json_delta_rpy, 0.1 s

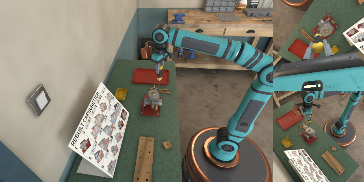R 576 32 288, 0 0 -100, 27 96 0, 31. Camera 338 846 871, 33 -67 -66, -91 -41 -4

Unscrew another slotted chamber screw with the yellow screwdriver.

{"arm": {"grip": 0.20}}
